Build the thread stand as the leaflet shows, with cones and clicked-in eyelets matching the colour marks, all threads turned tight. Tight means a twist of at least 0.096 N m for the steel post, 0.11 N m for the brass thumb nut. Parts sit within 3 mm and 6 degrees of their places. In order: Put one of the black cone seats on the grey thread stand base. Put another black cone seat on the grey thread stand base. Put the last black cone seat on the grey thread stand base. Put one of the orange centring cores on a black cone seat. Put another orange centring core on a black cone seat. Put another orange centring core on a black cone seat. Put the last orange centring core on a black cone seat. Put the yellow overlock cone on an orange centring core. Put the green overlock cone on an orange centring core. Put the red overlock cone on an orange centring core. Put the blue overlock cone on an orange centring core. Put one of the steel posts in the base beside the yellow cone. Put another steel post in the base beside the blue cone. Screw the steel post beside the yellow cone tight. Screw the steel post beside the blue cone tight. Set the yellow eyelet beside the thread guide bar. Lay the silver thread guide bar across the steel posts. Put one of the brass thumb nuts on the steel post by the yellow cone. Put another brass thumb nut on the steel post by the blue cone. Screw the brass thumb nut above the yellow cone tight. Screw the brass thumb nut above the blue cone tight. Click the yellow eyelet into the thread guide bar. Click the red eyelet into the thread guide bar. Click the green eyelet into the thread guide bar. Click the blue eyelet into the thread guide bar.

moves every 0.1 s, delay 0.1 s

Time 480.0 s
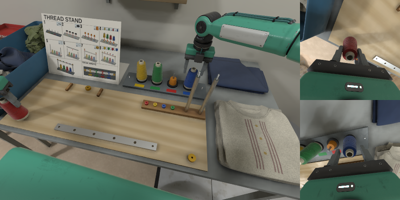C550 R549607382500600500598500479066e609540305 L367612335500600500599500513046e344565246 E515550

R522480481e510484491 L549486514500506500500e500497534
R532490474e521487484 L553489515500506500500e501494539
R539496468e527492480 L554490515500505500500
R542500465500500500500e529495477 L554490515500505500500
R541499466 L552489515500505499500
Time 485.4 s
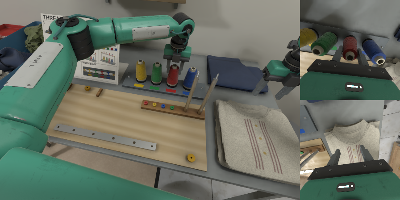C550 R604599336500600500598500479066e654539254 L528613387500600500598500479066e446553348 E515550

hold
hold
hold
L501494498
L501485498
L502473495
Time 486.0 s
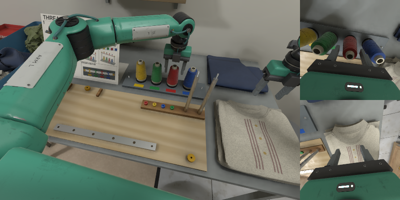C550 R604599336500600500598500479066e654539254 L528610386500600500598500479066e446552348 E515550

L503464490
L506460478
L508462466500500500496
L509464460e490479497
L510464458500500500476
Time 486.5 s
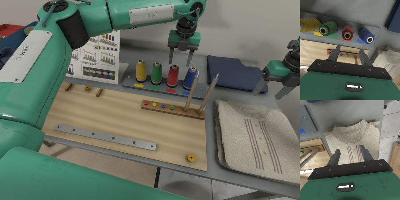C550 R604599336500600500598500479066e654539254 L531590373500600500598500479062e445540347 E515550

L511465457
L511467458500500501491
L510469460
L509474461
L509484465
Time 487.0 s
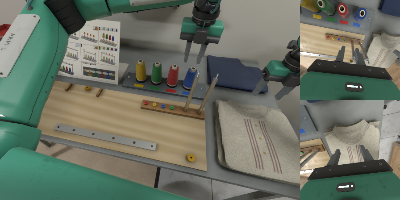C550 R604599336500600500598500479066e654539254 L536572351500600501598500479032e448530344 E515550

L507495472
L505503481
L503507489
L502506495
hold
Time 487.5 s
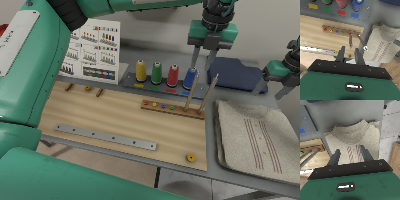C550 R604599336500600500598500479066e654539254 L538573342500600500598500479032e450529344 E515550

L501501499
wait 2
L501506499e487501501
L502514499e487507503
L502523499e487514505
L502530499e488518506
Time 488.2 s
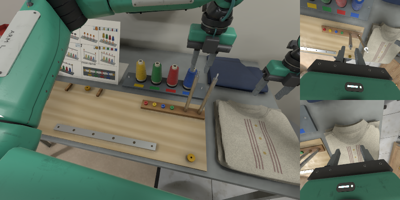C550 R604599336500600500598500479066e654539254 L538577342500600500598500479032e450531345 E515550

L502530499e487516505
L501525499
L501518499
L501512499
hold
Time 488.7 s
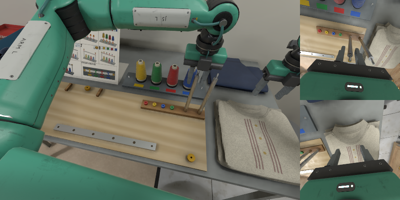C550 R604599336500600500598500479066e654539254 L539589342500600500598500479032e450536346 E515550

hold
L501501499500500500468
hold
hold
hold
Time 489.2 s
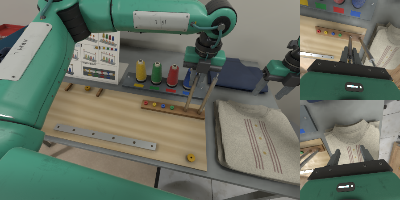C550 R604599336500600500598500479066e654539254 L539591342500600500598500479014e450537346 E515550

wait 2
L501494499
L501487499
L501479498
L501475498
L501478499
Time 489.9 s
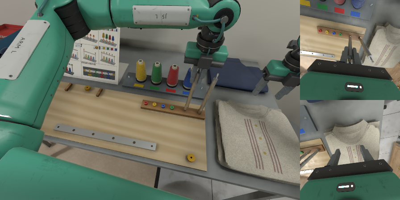C550 R604599336500600500598500479066e654539254 L538584342500600500598500479014e450533345 E515550

L501486499
L501493499
hold
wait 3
L501501499
L502501499
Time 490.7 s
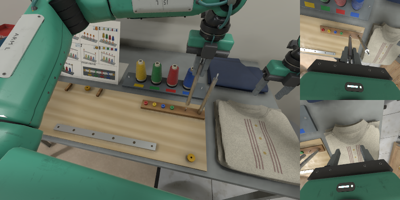C550 R604599336500600500598500479066e654539254 L538579342500600500598500479014e450531345 E515550

hold
hold
hold
R498495499 L494501499
R493490499 L486501500
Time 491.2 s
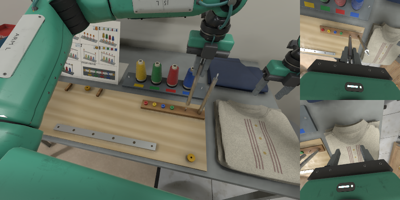C550 R603598336500600500598500479066e654538254 L537579342500600500598500479014e449531345 E515550

R483484500 L475501501
R475480500 L466502503
R467477501e482479526 L457503506e445505498
R460476501500500500486e478476530 L452503509e440506495
R457476501e475478532 L451502513e440509493
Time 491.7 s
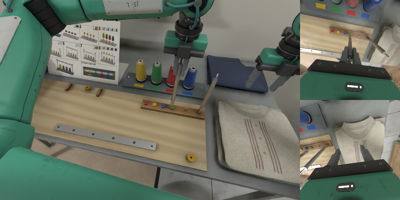C550 R588586337500600500598500479062e649531261 L517580345500600500598500479014e429533344 E515550

R457476501500500501470e473479532 L453503517e442512490
R458476501e470478532 L455503521e446512488
R459477501e468478532 L457502525e450512486
R461480500 L460502530e455512486
R465485500 L464503533e462512487
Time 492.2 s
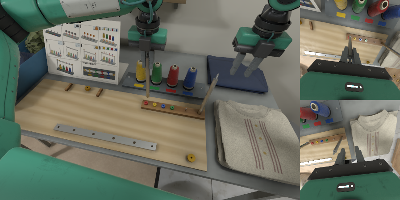C550 R566574338500600500598500479032e640523271 L495581357500600500598500479014e410537340 E515550

R470493500 L467503537e468511488
R477500500 L471503540
R486505500 L475503543
R494507499 L479502545
R498506498 L483502543
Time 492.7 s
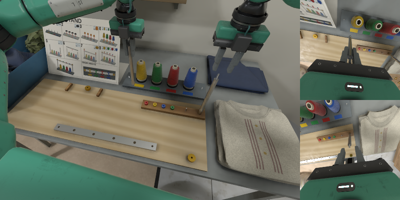C550 R553573338500600500598500479032e631519279 L476583382500600499598500479014e400541337 E515550

L487503539
R501501499 L491505532
L495507524
L498507515
L500506508
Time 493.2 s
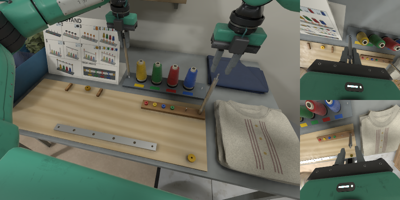C550 R553574338500600500598500479032e631519279 L471586397500600500598500479014e403543339 E515550

L501504503
L501502500
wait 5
L501499498
hold
hold
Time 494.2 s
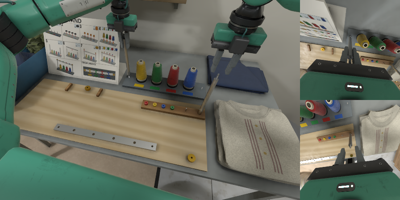C550 R553574338500600500598500479032e631519279 L471588399500600500598500479014e403544339 E515550

hold
L501500498
L502502497
L502503497
L502504498
L501504499
L501505499
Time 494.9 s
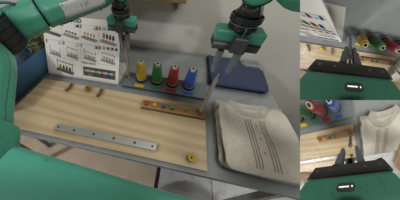C550 R553574338500600500598500479032e631519279 L471589398500600500598500479014e403545339 E515550

L501504499
L501504498
L501504498e493502497
L501504498
L501499498
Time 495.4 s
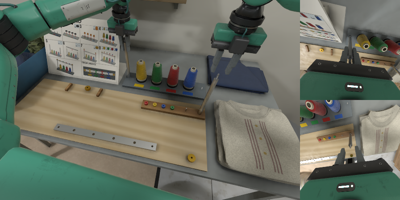C550 R553574338500600500598500479032e631519279 L471591399500600500598500479014e403545339 E515550

hold
hold
hold
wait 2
R501507498 L502499498500500500500
R501514498
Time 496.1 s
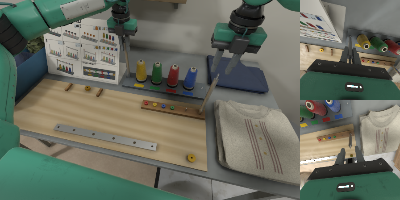C550 R553574338500600500598500479032e631519279 L471591399500600500598500479014e403545339 E515550

R502523498
R503530498
R502530499
R501526499e489506515
R501518498
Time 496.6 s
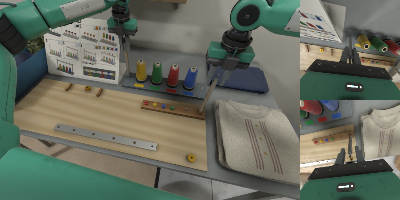C550 R553589338500600500598500479032e633525281 L471591398500600500598500479014e403545339 E515550

R501512498
hold
R502502499
R501500499500500500468
hold
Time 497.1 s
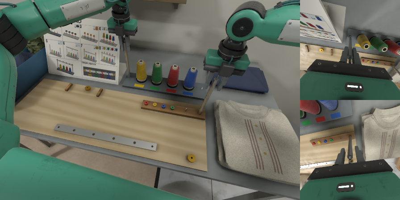C550 R553592338499600500598500479032e633527282 L471592399500600500598500479014e403545339 E515550

R501501498
hold
hold
hold
R501495499
R501488499
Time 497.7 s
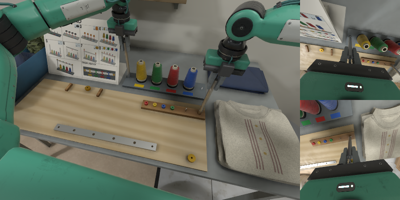C550 R553592338500600500598500479014e633527282 L471592399500600500598500479014e403545339 E515550

R501479498
R501475498
R502479498
R502486499
R501494499
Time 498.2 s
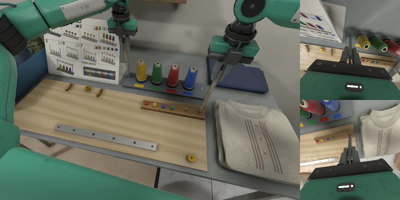C550 R553580338500600500598500479014e632523280 L471592399500600500598500479014e403545339 E515550

R501498499
R501500498e487494509
hold
hold
R504501505
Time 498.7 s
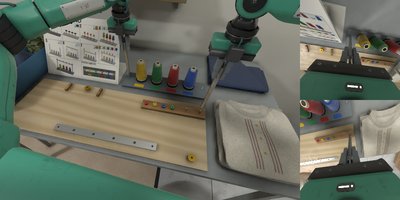C550 R553579338500600500598500479014e632521280 L471591399500600500598500479014e403545339 E515550

R506502514
R509503525
R512504535
R516506543e476505525
R517506547501500500500e472504527
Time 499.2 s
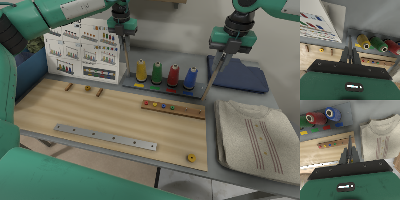C550 R558581354499600499598500479014e628525286 L471591398500600500598500479014e403545339 E515550

R516506547e470507528
R515507542e470510528
R513509534e472510525
R509511525e475508521
R506511514
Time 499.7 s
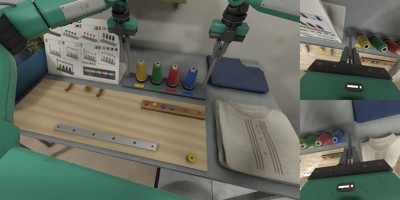C550 R565586376500600499598500479014e619530295 L471591398500600500598500479014e403545339 E515550

R504509506
R502506501
hold
hold
R501500498
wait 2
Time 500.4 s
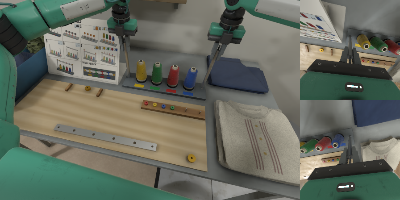C550 R565589378500600500598500479014e618532296 L471592398500600500598500479014e403545339 E515550

R502501498
R502502499
R502504499
R501505498
R501505498
R501504499
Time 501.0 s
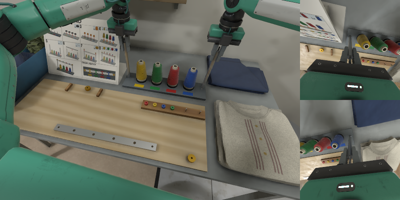C550 R566591378500600500598500479014e619533296 L471592398500600500598500479014e403545339 E515550

R501506499
R501500498 L501500498
hold
hold
hold
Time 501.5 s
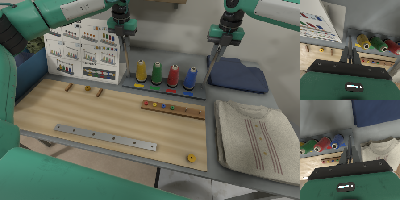C550 R566591378500600500598500479014e619533296 L471592398500600500598500479014e403545339 E515550

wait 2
R501500499
R501499499
R501500499
R501502499
R501505499
R501506499
R501500498
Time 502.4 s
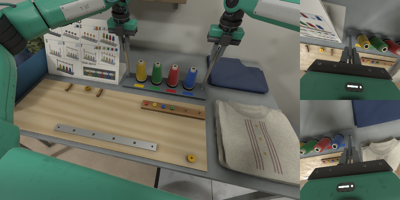C550 R566591379500600500598500479014e618533297 L471592398500600500598500479014e403545339 E515550

hold
hold
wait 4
R502499498
hold
R502502498
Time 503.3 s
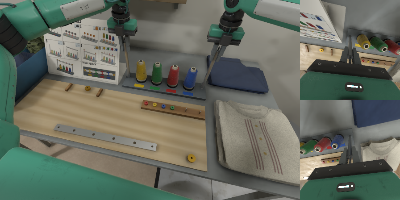C550 R566590378500600500598500479014e619533296 L471592398500600500598500479014e402545339 E515550

R502505498
R501506498
R501500498
hold
hold
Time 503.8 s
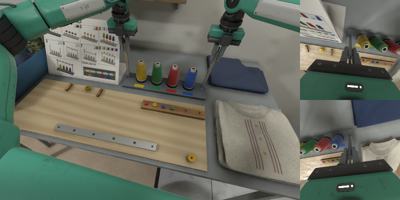C550 R566590378500600500598500479014e619533296 L471592398500600500598500479014e402545339 E515550

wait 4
R500499498
R499499498
R499501499
R500504499
R501506498
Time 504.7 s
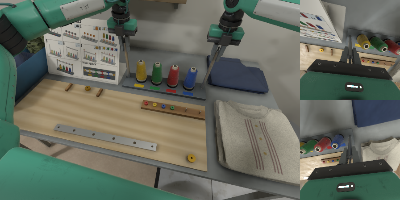C550 R565591378500600500598500479014e619534297 L471592398500600500598500479014e402545339 E515550

R501500498
hold
hold
hold
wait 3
R502499497
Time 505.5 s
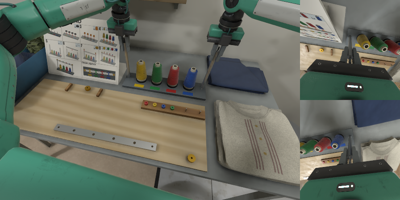C550 R565591378500600500598500479014e619534296 L471592398500600500598500479014e402545339 E515550

hold
R502501497
R501504498
R501505498
R501500498
